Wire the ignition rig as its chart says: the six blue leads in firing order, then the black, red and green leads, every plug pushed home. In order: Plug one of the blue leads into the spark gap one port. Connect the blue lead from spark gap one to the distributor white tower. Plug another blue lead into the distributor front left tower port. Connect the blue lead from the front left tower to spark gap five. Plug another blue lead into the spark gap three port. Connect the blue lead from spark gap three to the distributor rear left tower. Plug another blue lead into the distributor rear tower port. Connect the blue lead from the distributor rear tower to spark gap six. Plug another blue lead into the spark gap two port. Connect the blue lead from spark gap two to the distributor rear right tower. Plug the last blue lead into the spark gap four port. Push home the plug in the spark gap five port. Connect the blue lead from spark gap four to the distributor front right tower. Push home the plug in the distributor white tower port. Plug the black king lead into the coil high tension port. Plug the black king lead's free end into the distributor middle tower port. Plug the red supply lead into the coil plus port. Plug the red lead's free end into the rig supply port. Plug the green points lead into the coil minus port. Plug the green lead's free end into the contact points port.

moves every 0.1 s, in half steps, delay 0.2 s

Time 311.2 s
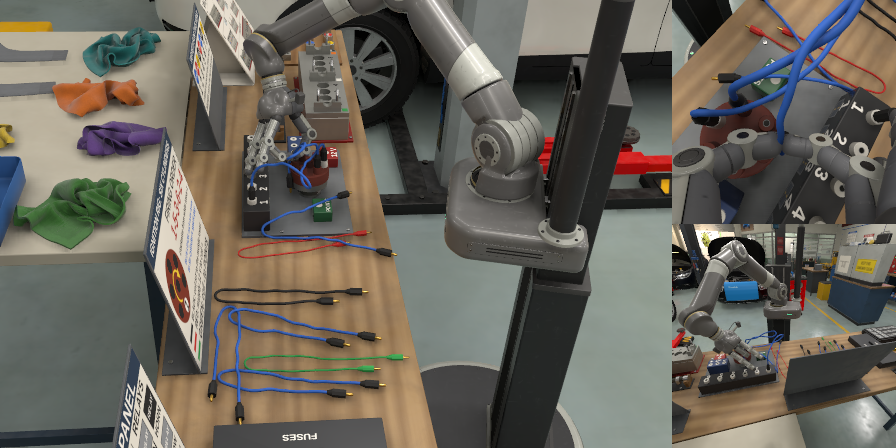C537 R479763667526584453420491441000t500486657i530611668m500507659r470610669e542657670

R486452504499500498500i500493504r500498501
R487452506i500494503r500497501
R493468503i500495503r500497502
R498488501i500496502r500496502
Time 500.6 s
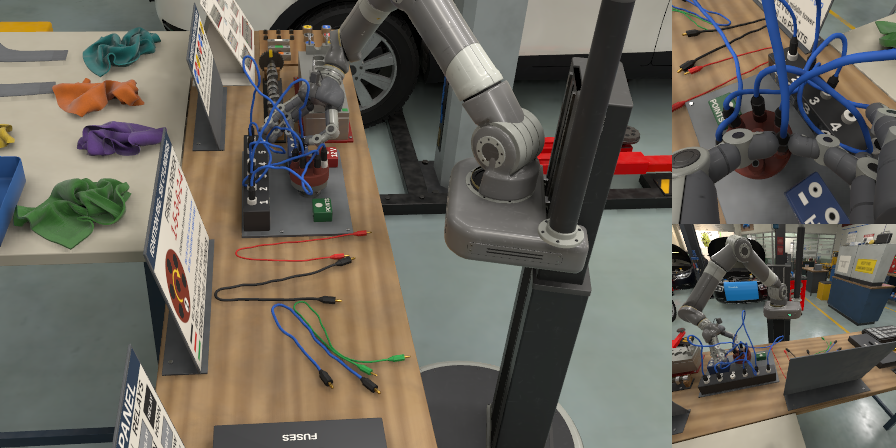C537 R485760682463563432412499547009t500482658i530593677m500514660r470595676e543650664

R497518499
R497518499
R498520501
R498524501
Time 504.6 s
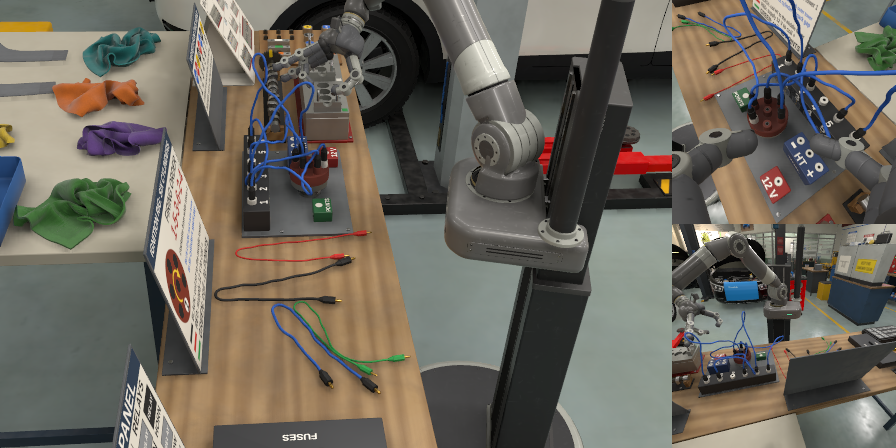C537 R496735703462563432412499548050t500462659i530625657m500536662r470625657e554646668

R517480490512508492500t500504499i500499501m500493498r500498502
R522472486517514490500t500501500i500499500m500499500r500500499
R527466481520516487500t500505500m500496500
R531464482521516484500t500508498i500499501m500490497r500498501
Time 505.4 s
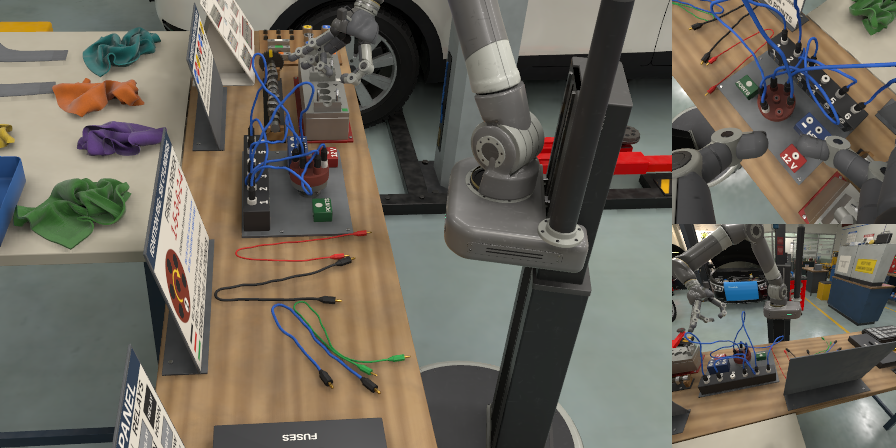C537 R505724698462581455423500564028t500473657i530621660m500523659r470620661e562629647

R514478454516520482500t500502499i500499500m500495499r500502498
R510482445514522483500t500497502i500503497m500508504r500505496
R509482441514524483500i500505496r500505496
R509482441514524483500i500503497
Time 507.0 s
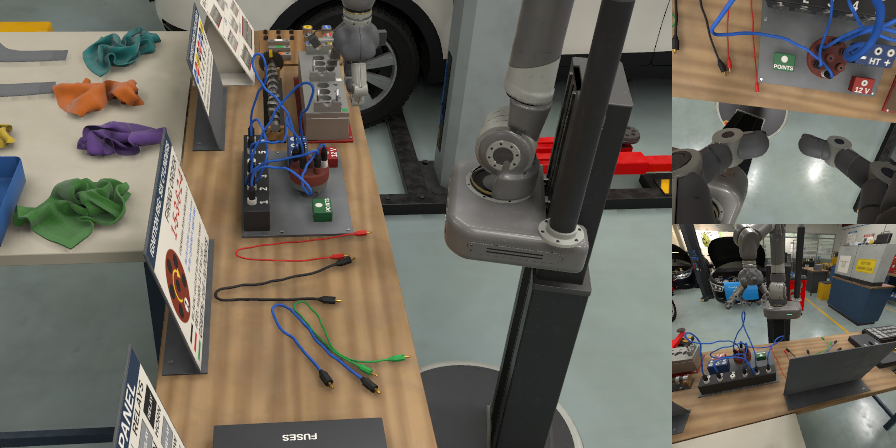C537 R514712649501600501485499599028t500473658i530625657m500524660r470625657e601618611

R498520418498528486500
R496518418498528486500
R498518418498528486500
R498520418496528486500
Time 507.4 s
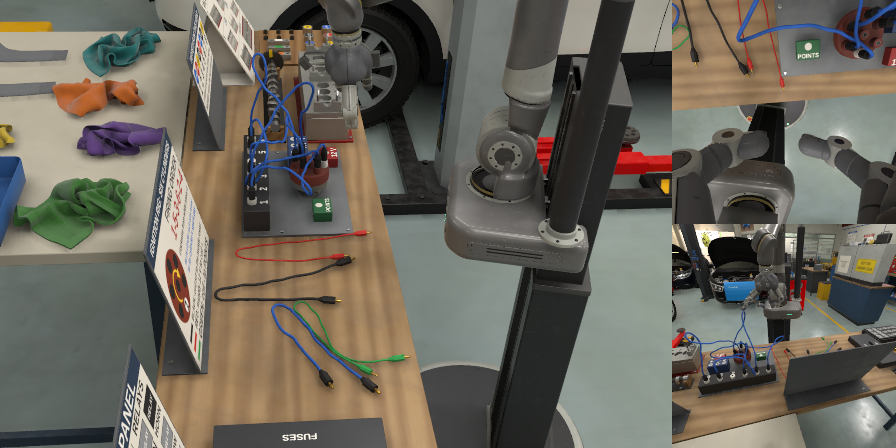C537 R514716631512599500507499600028t500473658i530625657m500524660r470625657e598617611

R499520419494528487500
R499520419493528485500
R496522418494526487500
R495526415495526489500
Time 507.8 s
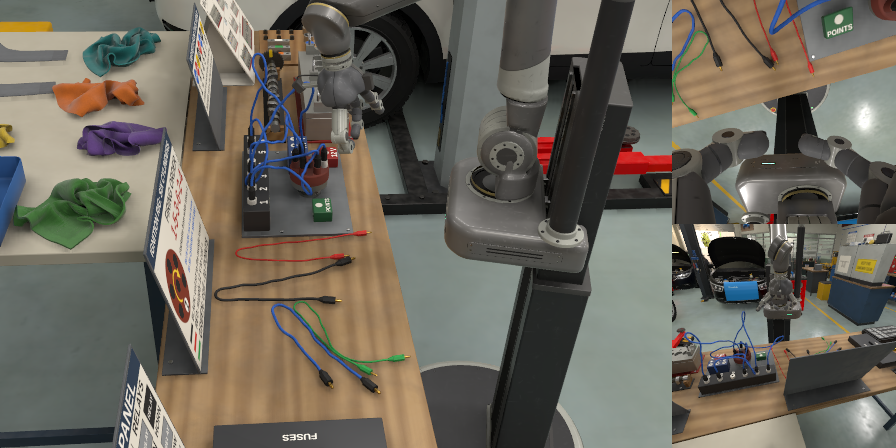C537 R514720613522597494529499596028t500473658i530625657m500524660r470625657e591617611

R491532412497526493500
R489540406498524495500
R485544404498524496500
R485546404498524496500
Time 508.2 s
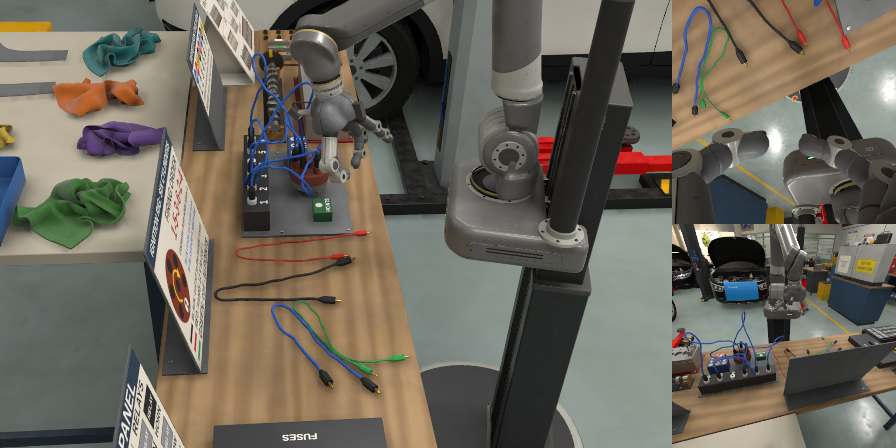C537 R513727593528595487547498588028t500473658i530625657m500524660r470625657e583618612

R485546404498524496500
R485546404497524499500
R484546402497524499500
R485544404497522497500
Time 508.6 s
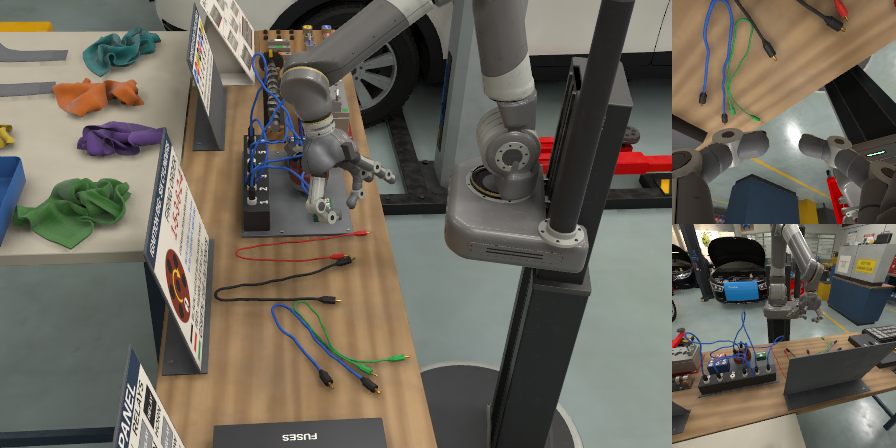C537 R510737572530594482562495578028t500473658i530625657m500524660r470625657e571620610

R483546404497522497500
R484546406499524498500
R486546410499522498500
R487548416497518499500
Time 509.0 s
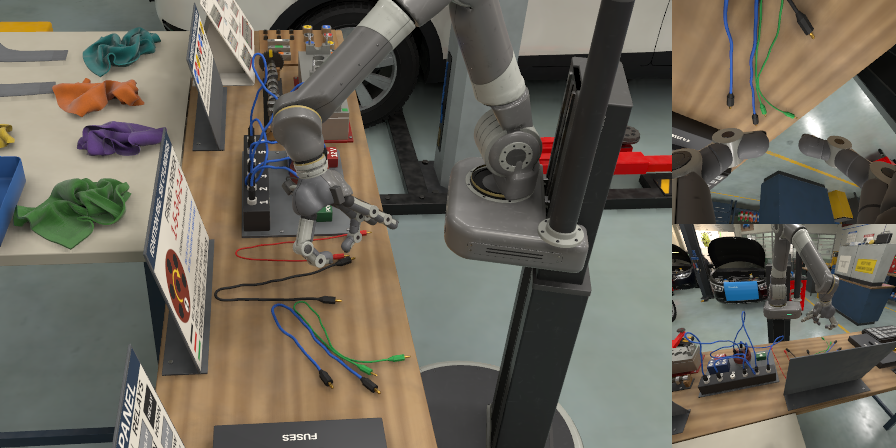C537 R507747550530593477575493566028t500473658i530625657m500525660r470625657e558624605

R485548428497514499500
R485548437499512498500
R487548442502510499500
R489548446502510499500
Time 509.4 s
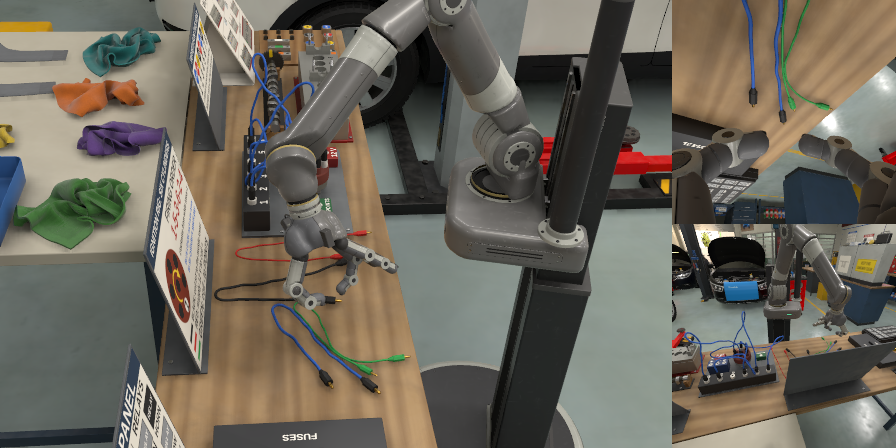C537 R504758532529592473582490556028t500473658i530625657m500525660r470625657e547631598

R489546450499508498500
R489540457499506498500
R491528469500504500500
R494518481501504502500
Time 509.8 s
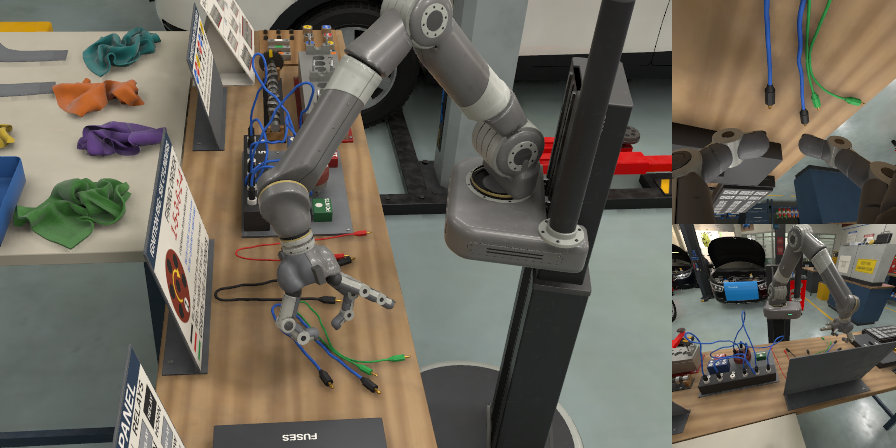C537 R502768521530591473585487550028t500473658i530625657m500525660r470625657e538639589

R499508492
hold
R498500501498500501500
hold
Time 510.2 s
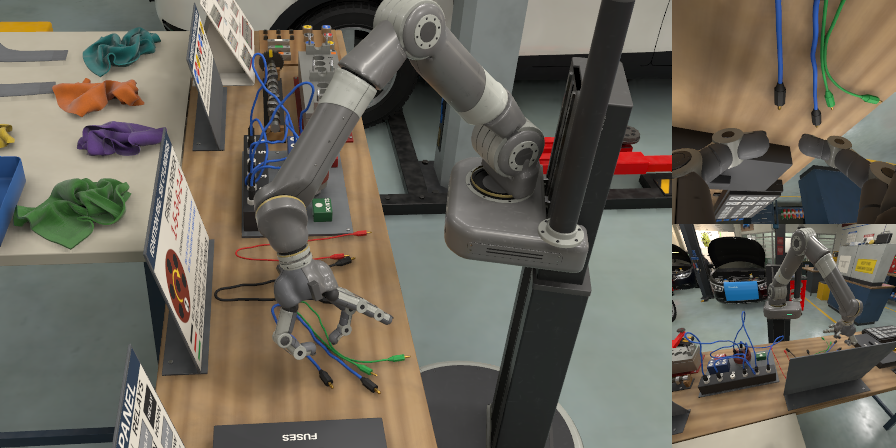C537 R501772517530591473586486548028t500473658i530625657m500525660r470625657e535642585

hold
R501508502494500496500
R502518504488502492500
R500530504480502489500
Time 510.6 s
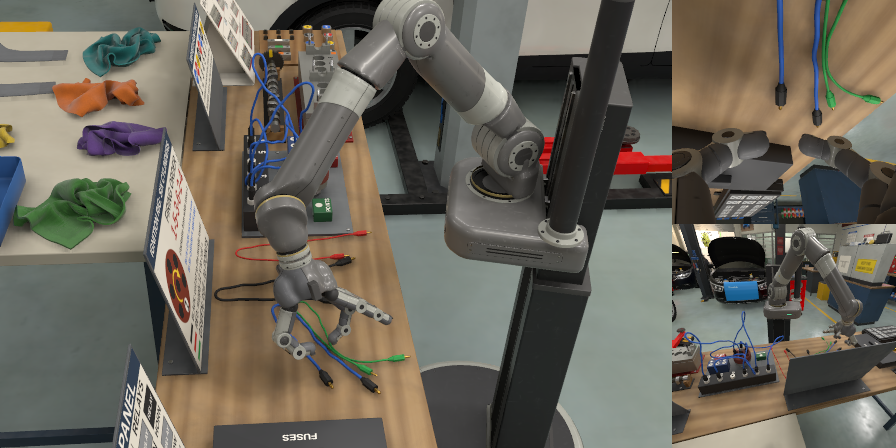C537 R501772516530591471586487549028t500473658i530625657m500525660r470625657e535642586

R500538504472504486500
R500544504468504483500
R500544504468504483500
R500544504474504485500
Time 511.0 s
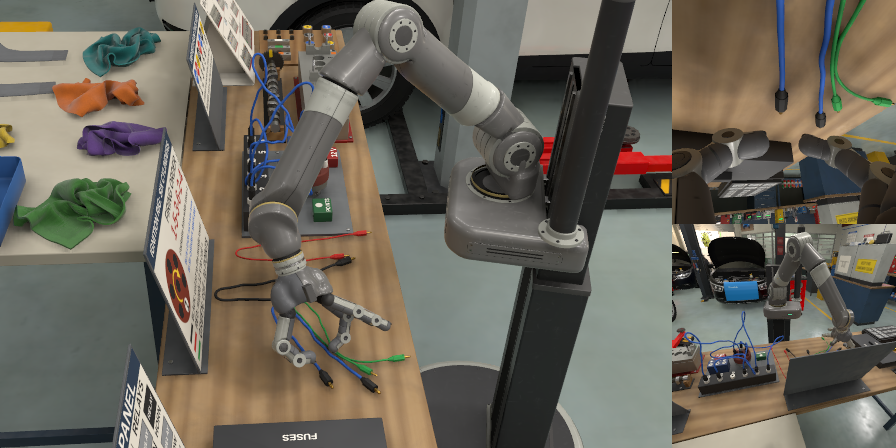C537 R502779517537582457586487549028t500473658i530625657m500525660r470625657e526648592

R502542504480504489500
R503536501489502494500
R503530501
R501520502
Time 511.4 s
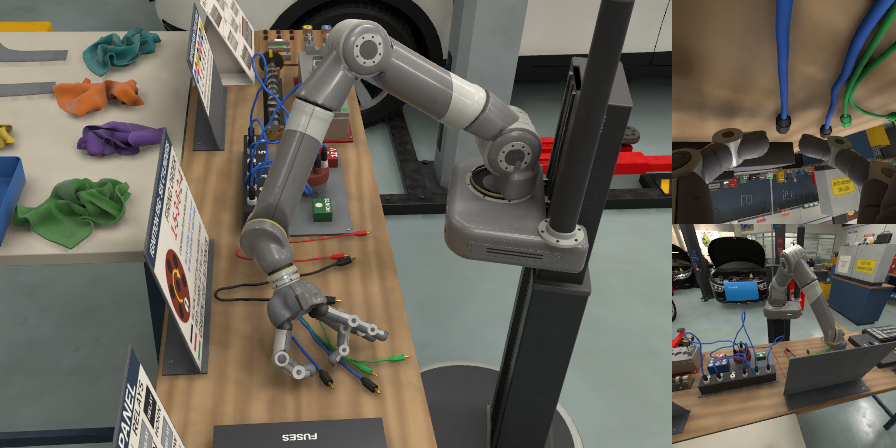C537 R502788517543570443586487549028t500473658i530625657m500525660r470625657e514661602

R501512502
hold
hold
Rt500505500m500495500
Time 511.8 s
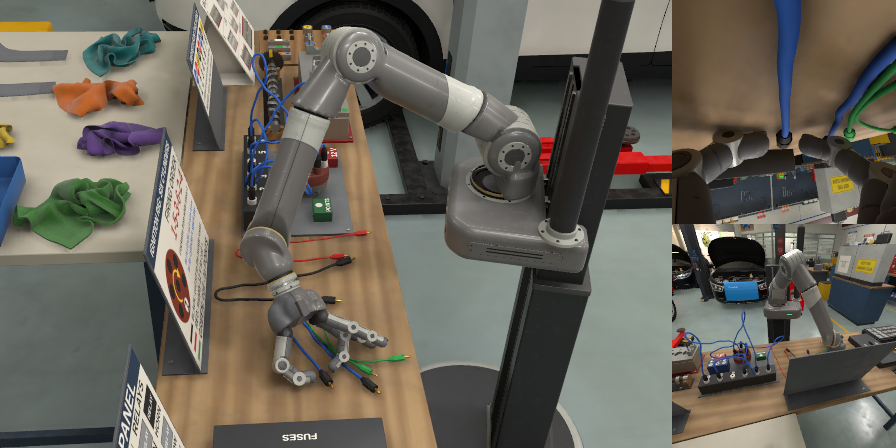C537 R502791517543569442586487549028t500474658i530625657m500525660r470625657e511665603

hold
hold
Rt500503500m500495500
Rt500502500m500495500
Rt500503500m500495500
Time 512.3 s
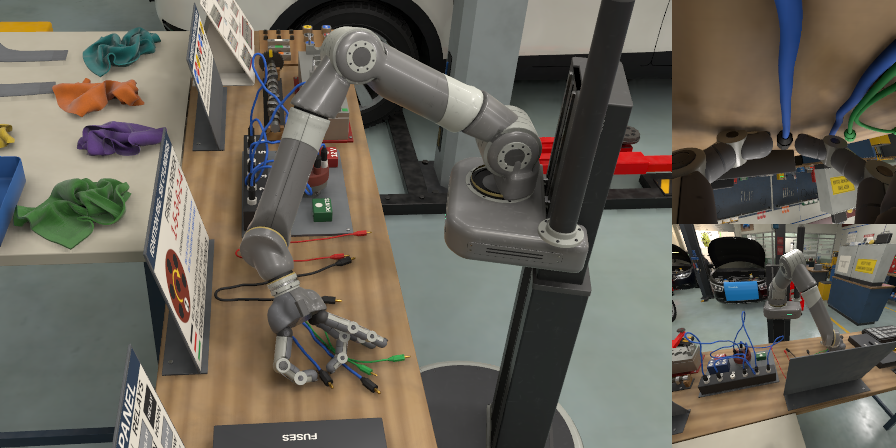C537 R502792517543569442586488549019t500478657i530625657m500520660r470625657e511665603

Rt500503500m500495500
Rt500504500m500501500
R500502500499500498500t500504500
Rt500501499i500499501m500495497r500499501
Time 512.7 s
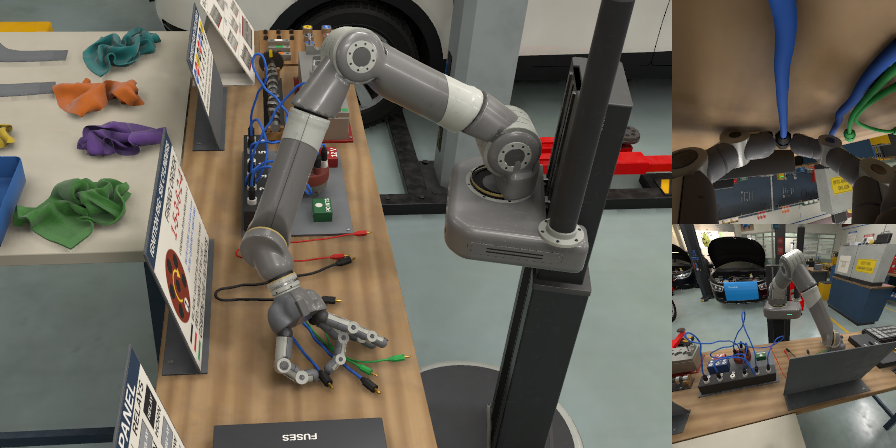C537 R502792517543569442586487549012t500480657i530625657m500515660r470625657e511665603

Rt500506496i500494505m500484492r500493506
R503500501t500511493i500493506m500475486
R503498501t500510494i500493506m500480489r500493506
R500494500t500512493i500492506m500479488r500492506
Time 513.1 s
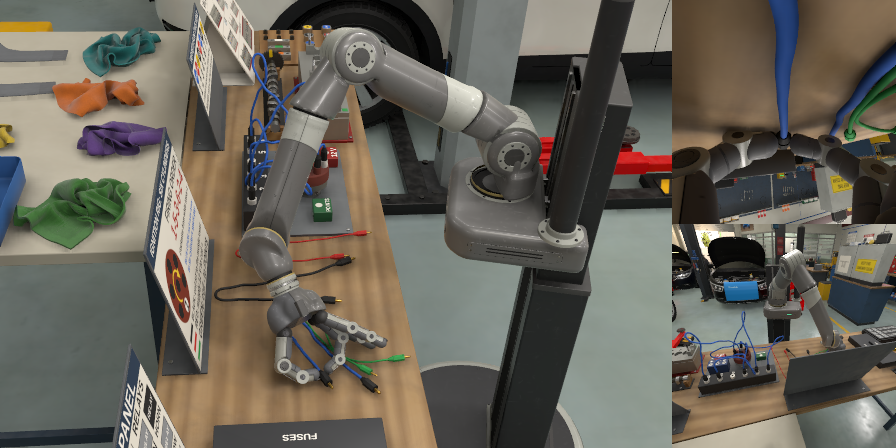C537 R502792517544569442586487549010t500482657i530624658m500515659r470624658e511665603

R499488498t500513492i500492506r500492506
R499480498t500514492i500492506m500478487r500492506
R499478498t500513492i500492505m500479487r500492505e508486507
R500478500t500510494i500492505m500484491r500492505e508486507
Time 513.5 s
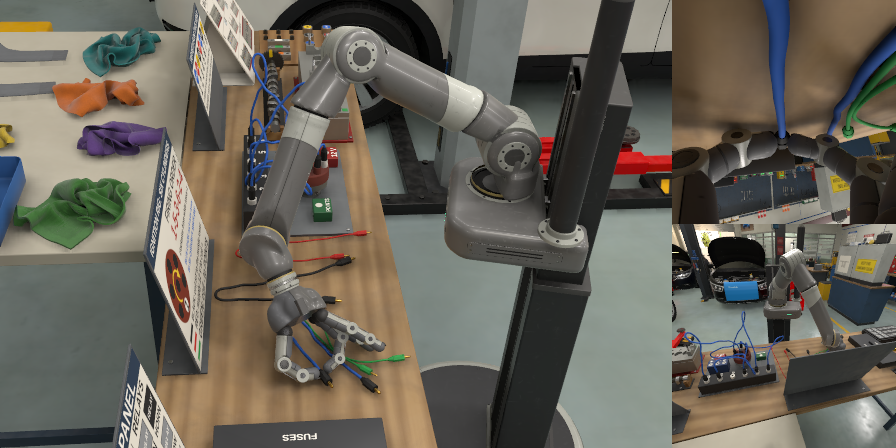C537 R502790517544569442586487549009t500481658i530616664m500514660r470614666e511664603

R498482501t500507496i500492505m500489494r500492505e506490504
Ri500492505r500492504
Ri500492505
R500500500i500492504r500497501
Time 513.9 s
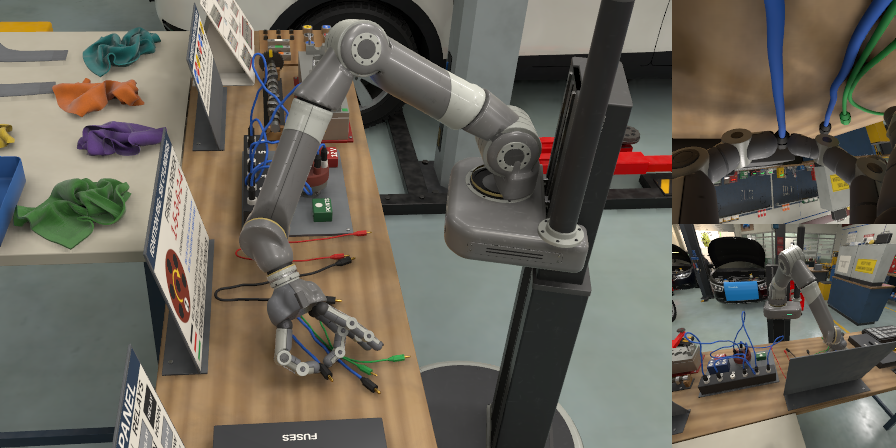C537 R502786517544569442586487549009t500481658i530607670m500513660r470605672e513661604

Rr500496502
R502492504501498502500
R501478508503496503500i500497501r500496502
R503454516506494508500
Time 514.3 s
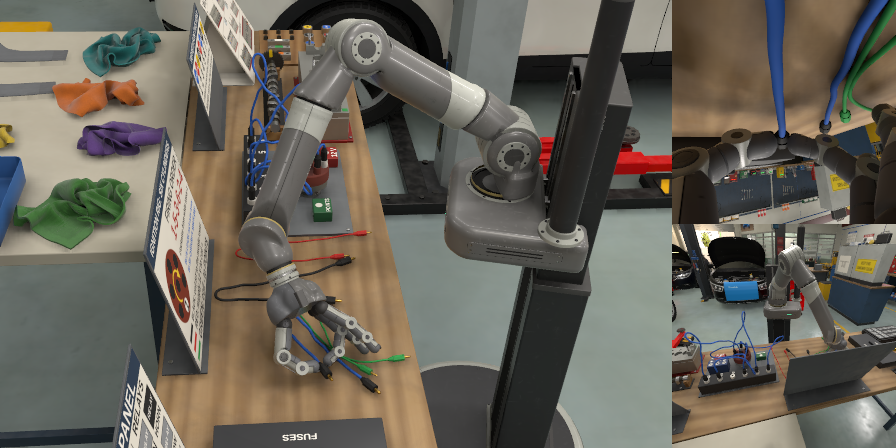C537 R502786517544569442586487549009t500481658i530597675m500513660r470599675e513661604

R507426525508490512500
R508410533510484513500t500508495m500488493
R507406541511480515500t500510494m500485491
R505412546511476515500t500511494m500483490
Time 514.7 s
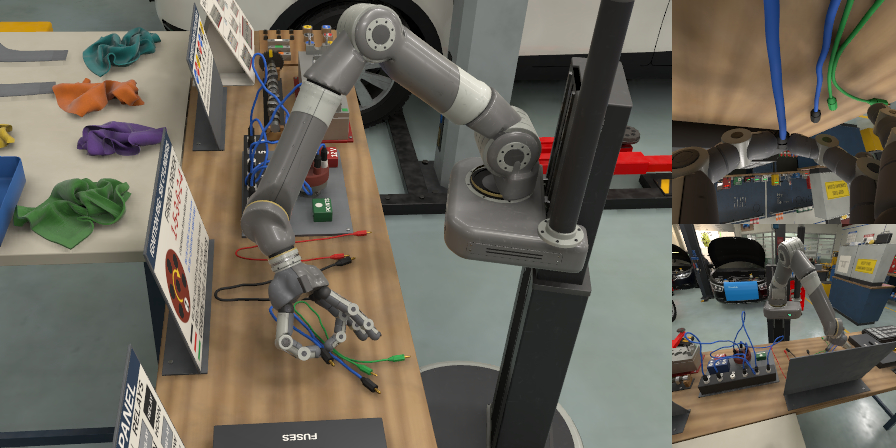C537 R502776521542573447584490553009t500481658i530595676m500513660r470595676e521651604

R502418554511472515500t500513492m500481488e561450510
R500424559511468515500t500514491m500478486e552460514
R499428562510464513500t500515490m500476484
R502430563508464514500
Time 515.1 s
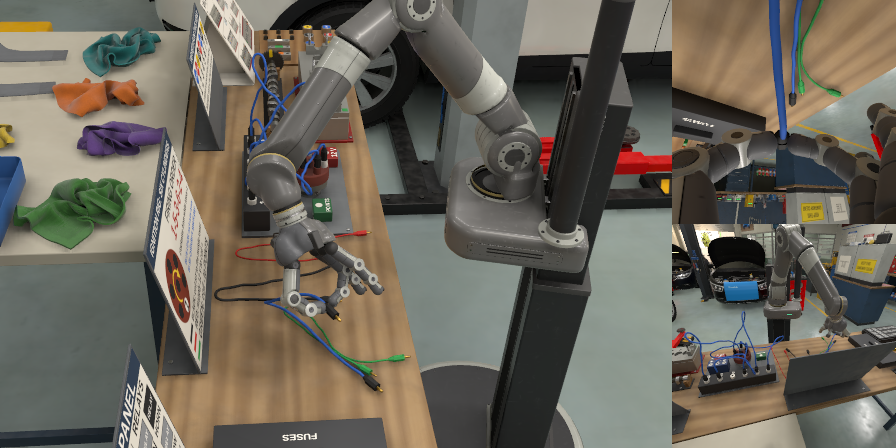C537 R503757531540582460575495566009t500481658i530594676m500513660r470595676e536637605

R501430561508466514500t500517490m500475484
R497432563507466515500
R490438561507464515500
R483448560507464515500
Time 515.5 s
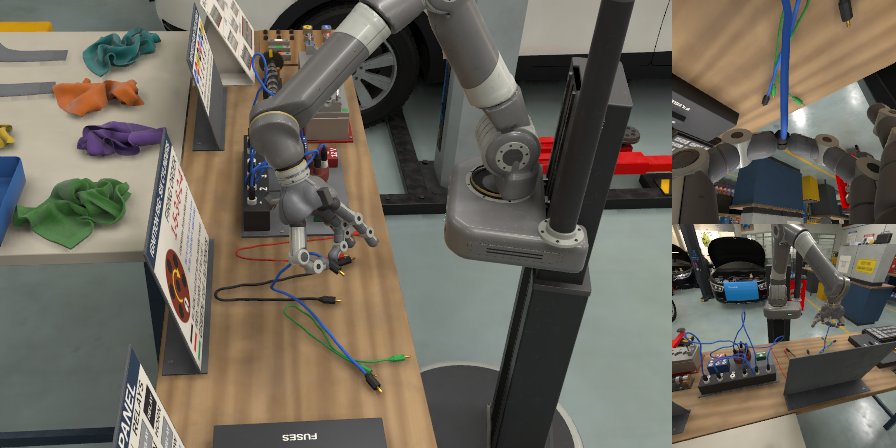C537 R504741545538589475557499582009t500481658i530594676m500513660r470595676e549629607

R475458557508464512500
R470464555508464512500
R465468555506464513500
R466468557504464514500
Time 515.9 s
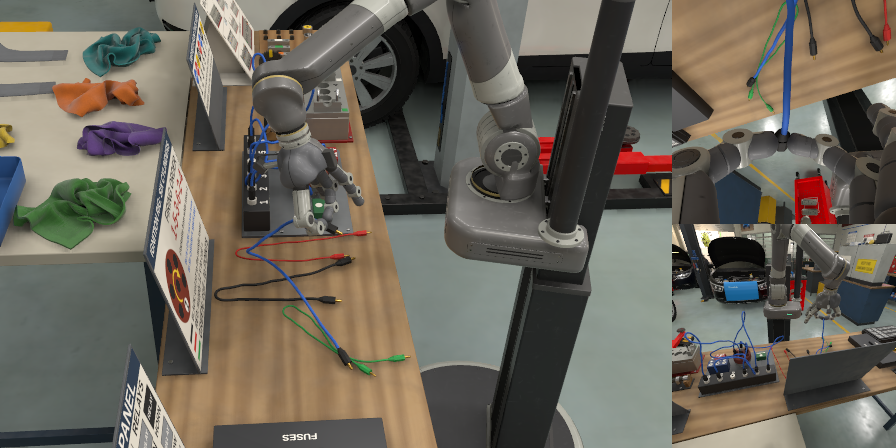C537 R500729559533594488533501594008t500482658i530594676m500513661r470595676e557625609

R469466558502464514500
R468468556502464514500
R468468556502464514500
R468468556499464513500
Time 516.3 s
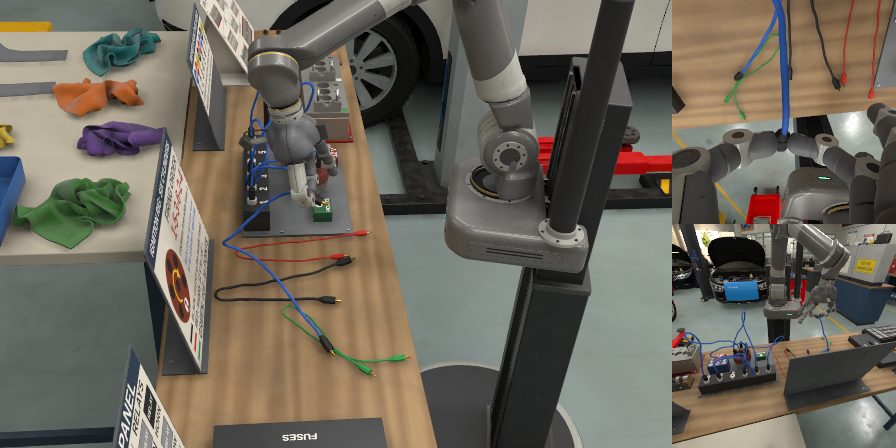C537 R493722571524597498506501600008t500482658i530594676m500513661r470595676e561623611

R469468558499466513500
R467472559498466516500
R465478559497466517500
R462480563494468516500
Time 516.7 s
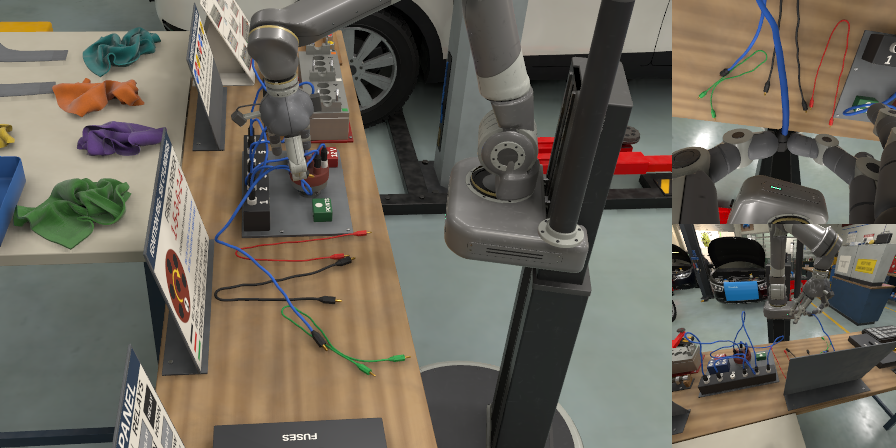C537 R485715584514599502479500598008t500482658i530594676m500513661r470595676e566621612

R460484566492468517500
R458486567492468517500
R458486567490468517500
R458488567490468517500
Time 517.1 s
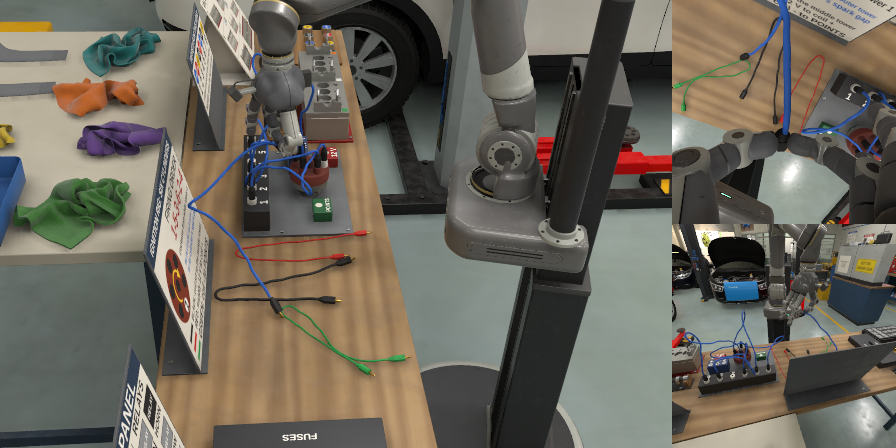C537 R476711597501600500454501589008t500482658i530594676m500513661r470595676e571620614

R458488567488468516500
R458488567487468515500
R456488568487468515500
R458492572485468515500
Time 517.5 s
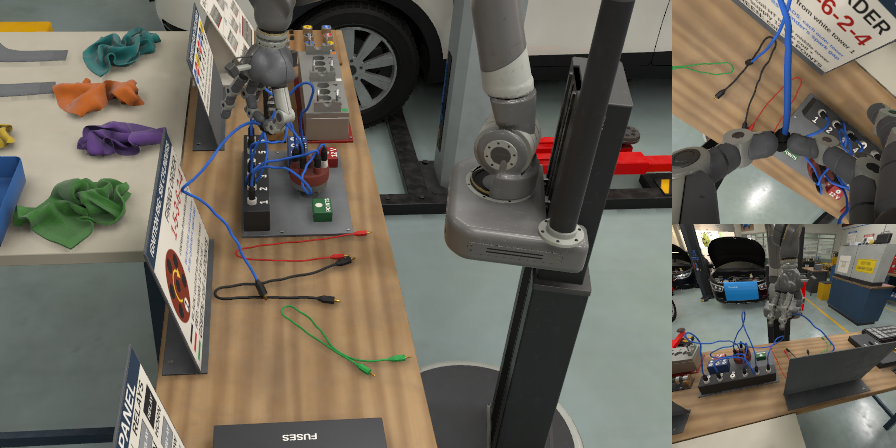C537 R467708612490599490434501575008t500482658i530594676m500513661r470595676e570620618

R463500574484470514500
R470510579482470513500e466522561
R474518584479470512500e465528573
R477524589477472512500e461536579
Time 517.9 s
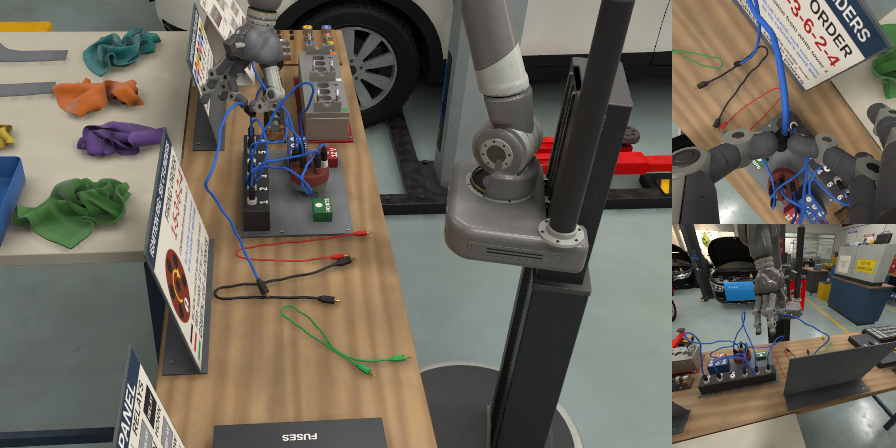C537 R457707627484596476417500556008t500482658i530594676m500513661r470595676e564623626

R478528589476472511500e457546585
R479532586478472510500e452558589
R480538583479474507500e452568589
R488552576480480505500
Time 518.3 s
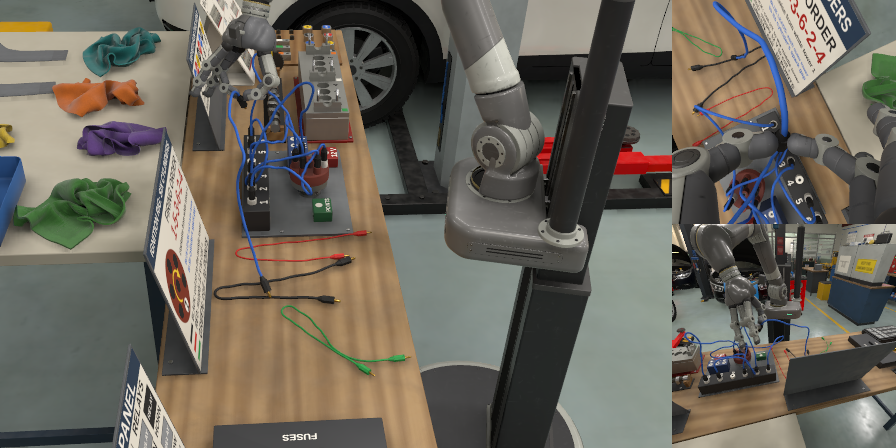C537 R452711645484589457407501536008t500482658i530594676m500513661r470595676e555631644

R495572566482486504500
R499586557484490503500
R503592551486494502500
R505596550486496502500
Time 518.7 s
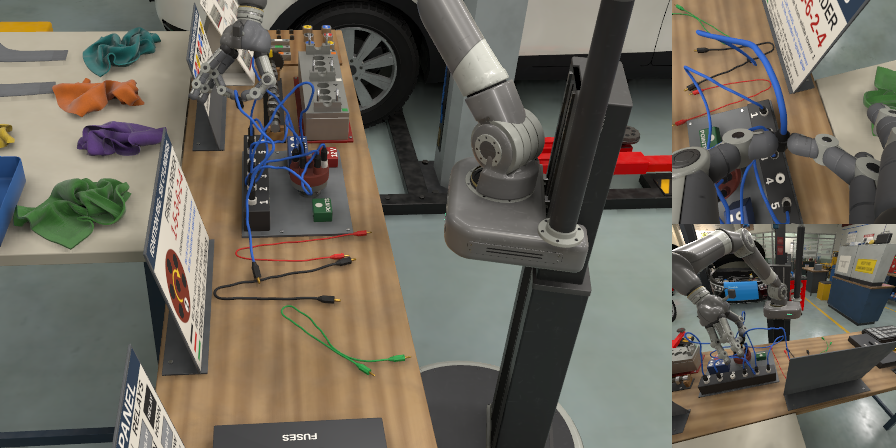C537 R449723662489581442402501520008t500482658i530594676m500513661r470595676e545647662

R505596550487494501500t500515490m500477485r500499500
R506590548489496500500m500476484
R506582539492498501500t500516490m500475484
R510568528495498502500t500515490i500499500m500477485
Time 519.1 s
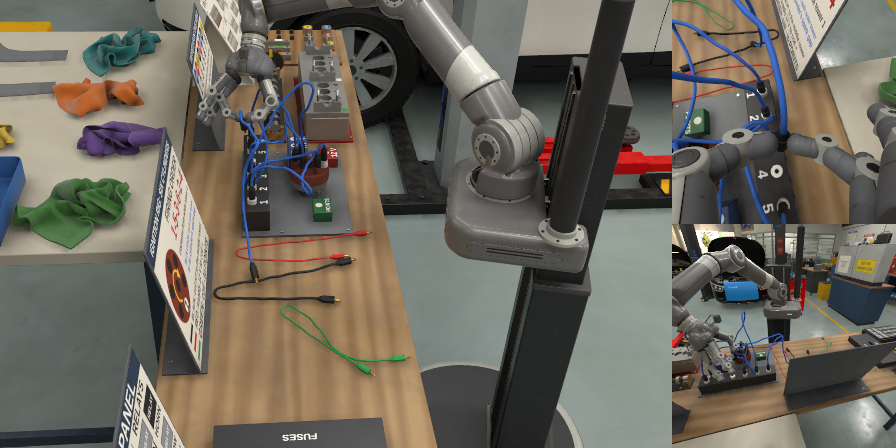C537 R450743673491574433401502515008t500482658i530594676m500513661r470595677e539664674

R511554519t500512493i500497501m500480488r500498501
R508538512t500509495i500496502m500486492r500497501
R504520505t500508496i500499501m500486493r500498501
R503510501t500510495i500501500m500484491r500501500
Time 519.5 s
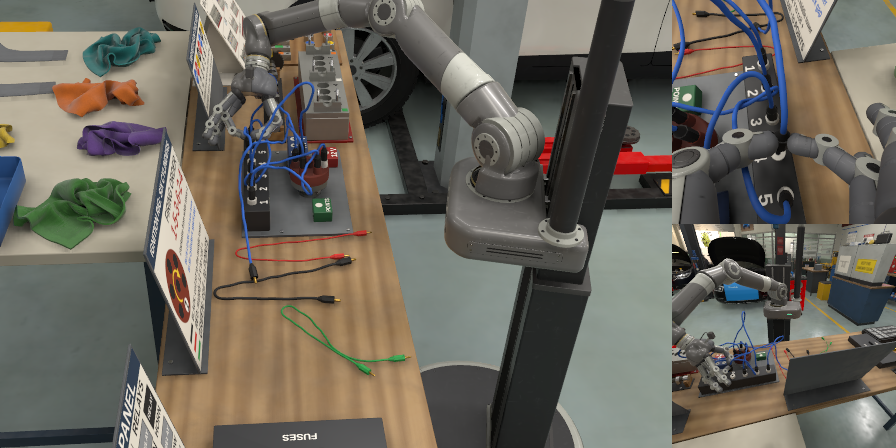C537 R452759680492570429401502513008t500482658i530593677m500513661r470594677e537676681

Rt500512494i500502499m500481489r500502499
Rt500513492i500502499m500479487
R500500500t500515491m500477485r500501499
Rt500517490m500475483
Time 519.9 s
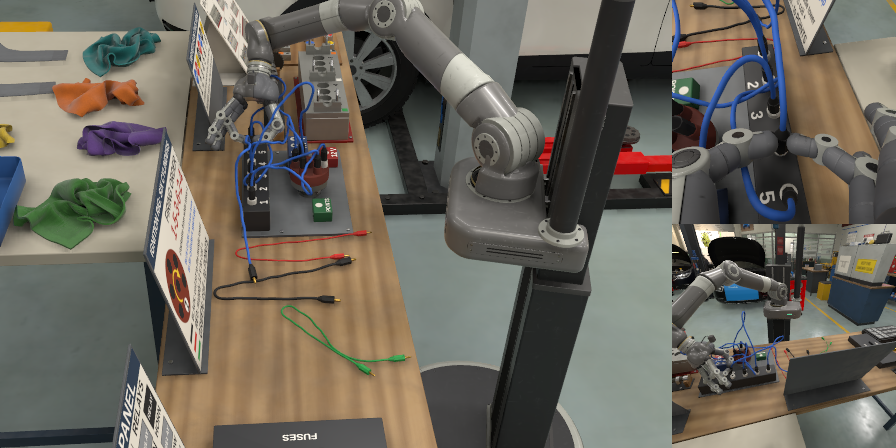C537 R453762681492571430401501513008t500482659i530593677m500513661r470593677e537677681

Rt500517489m500474482
R498502496m500473482
R498502490
R498504486
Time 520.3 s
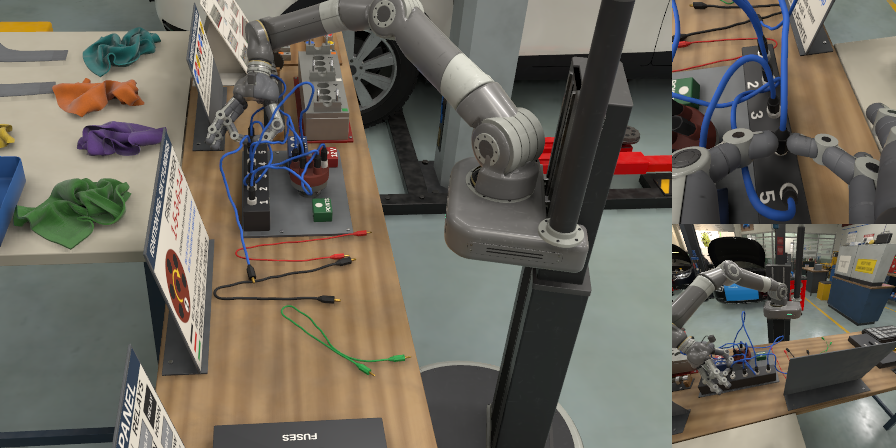C537 R453762681492571430401501513008t500482659i530594677m500513661r470594676e537677681

R500508485
R500508489
R498506496t500516490m500476484
R500504500t500512493i500497501m500481488r500497501
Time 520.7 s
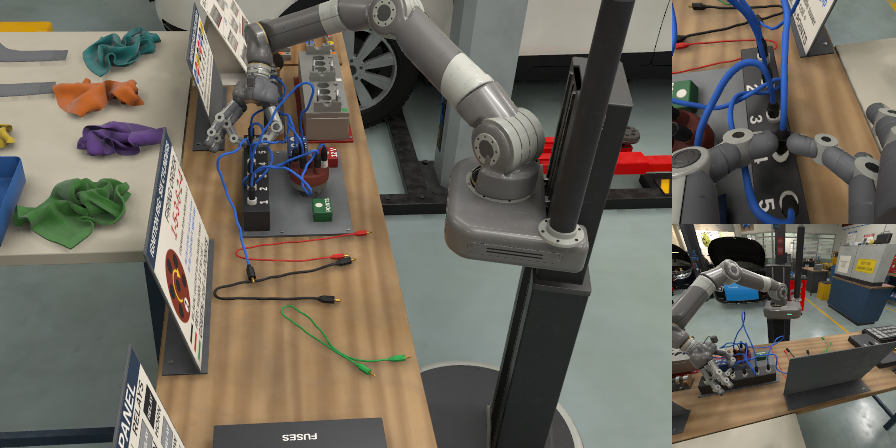C537 R452763678492571430401502513008t500482659i530594677m500513661r470594676e537676681

Rt500510495m500485492
Rt500511494i500499500m500482490r500499501
Rt500513493i500501499m500480488r500501500
Rt500515491i500503499m500477485r500502500
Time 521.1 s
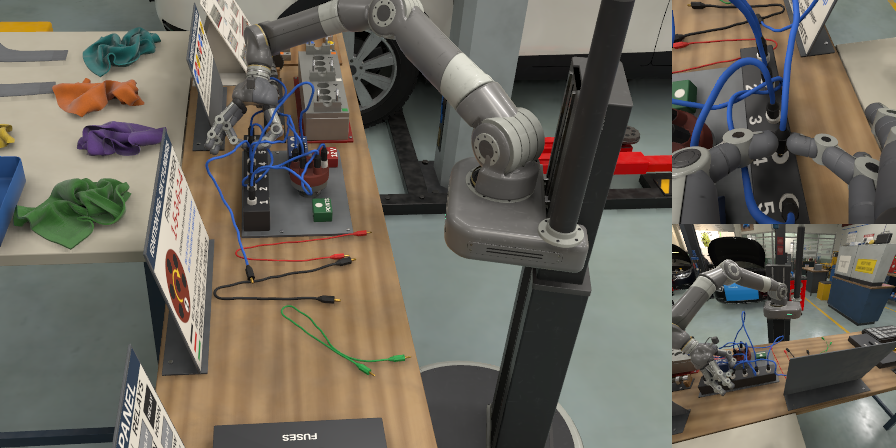C537 R452764678492571430401502513008t500482659i530592677m500513661r470592677e537676681

R500502500t500517490m500475483
R500504500t500518489m500473481
R500508500
R500508500t500518488
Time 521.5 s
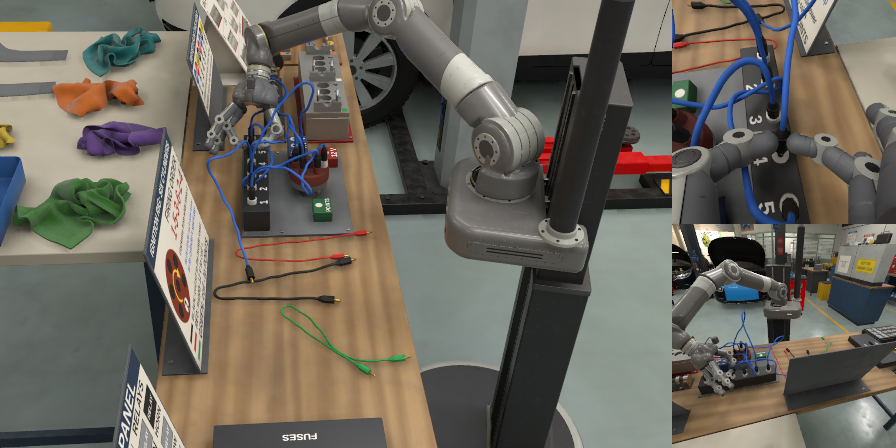C537 R452764678492571430401502513008t500482659i530594676m500513662r470594677e537676681

R500508500r500500499
R499508498
R497508499
hold
